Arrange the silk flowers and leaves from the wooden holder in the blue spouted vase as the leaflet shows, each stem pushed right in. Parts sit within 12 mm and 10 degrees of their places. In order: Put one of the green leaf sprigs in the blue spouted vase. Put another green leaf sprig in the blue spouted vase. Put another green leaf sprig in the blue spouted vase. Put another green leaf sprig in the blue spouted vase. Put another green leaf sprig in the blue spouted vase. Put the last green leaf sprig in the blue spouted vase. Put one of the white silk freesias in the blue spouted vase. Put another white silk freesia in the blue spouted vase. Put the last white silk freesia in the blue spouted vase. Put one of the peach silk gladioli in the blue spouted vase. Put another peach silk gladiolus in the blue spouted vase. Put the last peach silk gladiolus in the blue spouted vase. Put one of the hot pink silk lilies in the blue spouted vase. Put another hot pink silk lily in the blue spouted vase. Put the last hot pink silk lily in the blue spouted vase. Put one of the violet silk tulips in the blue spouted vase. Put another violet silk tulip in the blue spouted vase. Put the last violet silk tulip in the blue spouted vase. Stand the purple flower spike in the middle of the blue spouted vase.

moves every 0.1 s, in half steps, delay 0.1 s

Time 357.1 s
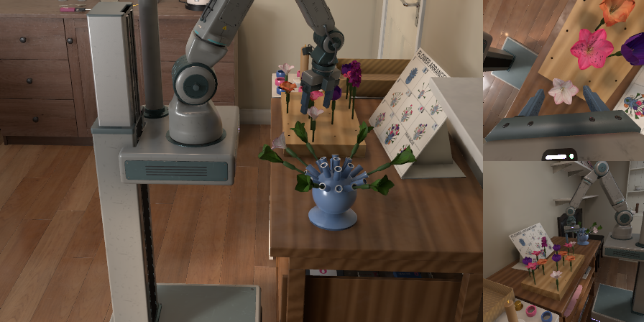C527 R558687699490598514583500556077e517560660

R497534501
R500518500
R500506500
hold
hold
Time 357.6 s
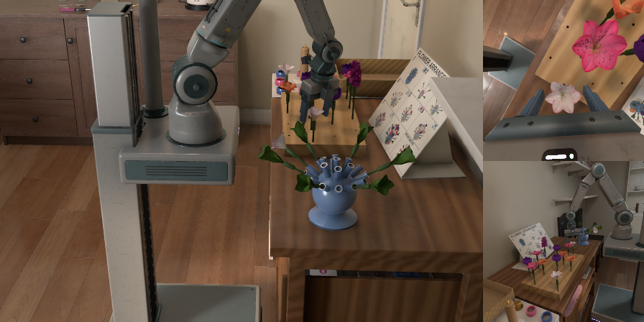C527 R558693699490598514583500556077e522564661

R500500500500500500460
R500500500500500500460
R500500500500500500460
R500500500500500500490
R500500500500500500490
